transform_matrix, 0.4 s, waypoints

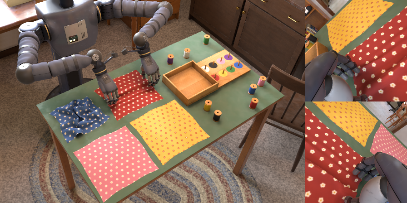R 553 -43 38, 0 -1 -100, 100 6 -1, 47, tips 15 16 124, 21 77 125, 4 78 125, -12 78 122, -28 80 109. L 554 172 33, -1 0 -100, -100 7 1, 47, tips 15 -16 124, 22 -77 126, 4 -78 125, -13 -78 122, -28 -80 110. Base. Camera 1565 -580 1310, -52 41 -75, 58 81 4
right matrix: -0.061 0.998 -0.005 0.553 0.998 0.061 -0.006 -0.043 -0.006 -0.005 -1.000 0.038; gripper: 0.047; thumb: 0.015 0.016 0.124; index: 0.021 0.077 0.125; middle: 0.004 0.078 0.125; ring: -0.012 0.078 0.122; little: -0.028 0.080 0.109
left matrix: -0.073 -0.997 -0.015 0.554 -0.997 0.073 0.001 0.172 0.001 0.015 -1.000 0.033; gripper: 0.047; thumb: 0.015 -0.016 0.124; index: 0.022 -0.077 0.126; middle: 0.004 -0.078 0.125; ring: -0.013 -0.078 0.122; little: -0.028 -0.080 0.110
base: 0.000 0.000 0.000

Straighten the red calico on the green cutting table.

right matrix: -0.061 0.998 0.000 0.555 0.998 0.061 0.003 -0.043 0.003 0.000 -1.000 0.016; gripper: 0.046; middle: 0.004 0.077 0.125
left matrix: -0.079 -0.997 -0.001 0.558 -0.997 0.079 -0.003 0.171 0.003 0.001 -1.000 0.015; middle: 0.004 -0.077 0.125; ring: -0.013 -0.079 0.122; little: -0.028 -0.080 0.109
